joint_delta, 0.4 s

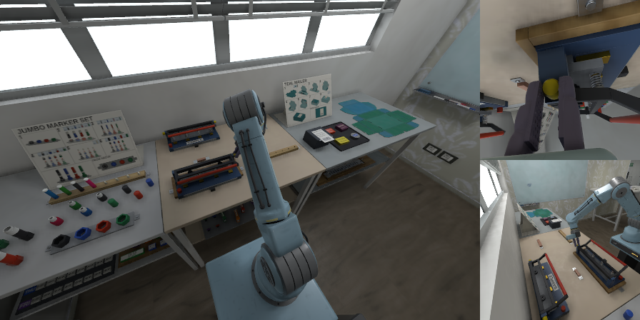R joints 0 47 -29 95 -102 -82 58, 583 -75 77, 1 52 -85, -100 1 0, 16. Torso joints 530. Head -23 46. Camera 14 152 669, 64 -28 -72, -40 -92 0

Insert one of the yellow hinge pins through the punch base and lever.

R495499503502501503502493 E500500
